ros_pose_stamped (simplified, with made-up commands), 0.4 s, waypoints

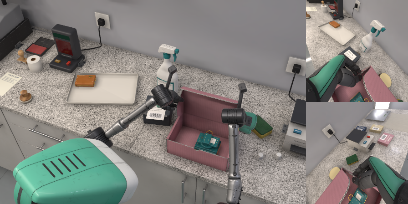R 671 -184 208, 45 57 -69, 47 -81 -36, 2, tips 16 37 124, 20 53 126, 3 54 126, -12 52 121, -28 53 109. L 635 53 210, 61 -40 -68, -20 -91 36, 3, tips 17 -37 124, 21 -54 126, 5 -55 126, -13 -51 122, -27 -49 109. Base. Camera -285 -477 1295, 57 41 -72, 54 -84 -5
right_pose: {position: {x: 0.6713, y: -0.1841, z: 0.2084}, orientation: {x: -0.902, y: -0.175, z: -0.300, w: 0.259}}
right_gripper: {position: 0.0024}
right_thumb: {thumb_x: 0.0156, thumb_y: 0.0365, thumb_z: 0.1243}
right_index: {index_x: 0.0203, index_y: 0.0533, index_z: 0.1262}
right_middle: {middle_x: 0.0027, middle_y: 0.0544, middle_z: 0.1261}
right_ring: {ring_x: -0.0119, ring_y: 0.0519, ring_z: 0.1208}
right_little: {little_x: -0.0276, little_y: 0.0527, little_z: 0.1086}
left_pose: {position: {x: 0.6352, y: 0.0527, z: 0.2101}, orientation: {x: 0.917, y: -0.034, z: 0.339, w: 0.208}}
left_gripper: {position: 0.0026}
left_thumb: {thumb_x: 0.0166, thumb_y: -0.0373, thumb_z: 0.1242}
left_index: {index_x: 0.0212, index_y: -0.0544, index_z: 0.1262}
left_middle: {middle_x: 0.0047, middle_y: -0.0553, middle_z: 0.1256}
left_ring: {ring_x: -0.0127, ring_y: -0.0514, ring_z: 0.1218}
left_little: {little_x: -0.0270, little_y: -0.0494, little_z: 0.1086}
base: {forward: 0.0000, left: 0.0000, turn_left: 0.000}

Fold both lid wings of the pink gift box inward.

right_pose: {position: {x: 0.6340, y: -0.1844, z: 0.1773}, orientation: {x: -0.839, y: -0.222, z: -0.404, w: 0.288}}
right_gripper: {position: 0.0000}
right_thumb: {thumb_x: 0.0179, thumb_y: 0.0592, thumb_z: 0.1146}
right_index: {index_x: 0.0203, index_y: 0.0383, index_z: 0.1202}
right_middle: {middle_x: 0.0040, middle_y: 0.0451, middle_z: 0.1223}
right_ring: {ring_x: -0.0118, ring_y: 0.0517, ring_z: 0.1208}
right_little: {little_x: -0.0275, little_y: 0.0528, little_z: 0.1086}
left_pose: {position: {x: 0.5981, y: 0.0388, z: 0.1806}, orientation: {x: 0.863, y: -0.091, z: 0.446, w: 0.221}}
left_gripper: {position: 0.0000}
left_thumb: {thumb_x: 0.0181, thumb_y: -0.0602, thumb_z: 0.1144}
left_index: {index_x: 0.0202, index_y: -0.0386, index_z: 0.1203}
left_middle: {middle_x: 0.0041, middle_y: -0.0470, middle_z: 0.1221}
left_ring: {ring_x: -0.0123, ring_y: -0.0490, ring_z: 0.1208}
left_little: {little_x: -0.0271, little_y: -0.0494, little_z: 0.1086}
base: {forward: 0.0000, left: 0.0000, turn_left: -0.001}
